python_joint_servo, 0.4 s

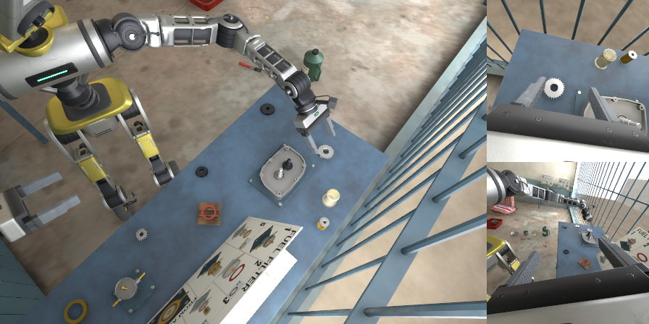R joints 53 27 -22 94 -63 88 -69, 428 -56 316, -23 94 -24, 87 31 38, 110. L joints 24 75 -23 72 -109 46 8, 511 630 94, 64 20 -74, 31 -95 0, 80. Torso joints 429. Base. Camera 821 162 905, -40 23 -89, 48 88 1
right.servo_j([0.919, 0.471, -0.392, 1.644, -1.096, 1.531, -1.204])
right.gripper.move(0.110)
left.servo_j([0.423, 1.314, -0.399, 1.251, -1.896, 0.802, 0.137])
left.gripper.move(0.080)
torso.move(0.429)
base.move(0.000, 0.000, 0.000)

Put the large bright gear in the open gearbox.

left.servo_j([0.518, 1.227, -0.440, 1.162, -2.185, 0.864, 0.458])
